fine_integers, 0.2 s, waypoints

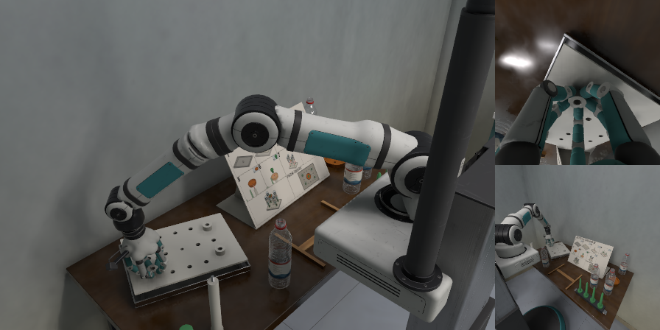R 575 392 64, -4 -16 -99, 71 -70 8, 24, tips 0 -18 145, 17 -3 145, 11 17 146, -11 19 147, -19 -5 147. Base. Camera -268 843 997, 60 -59 -54, -71 -70 -2
57522,39248,6399,27754,11481,-1549,2356,0,-1780,14492,1743,-339,14479,1073,1673,14618,-1122,1855,14718,-1938,-523,14654,0,0,0

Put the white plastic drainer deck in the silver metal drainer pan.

57512,39130,5765,27404,11402,-1655,843,0,121,13392,-953,241,12690,-571,-846,12578,686,-855,12506,1060,477,12554,-4,-14,1
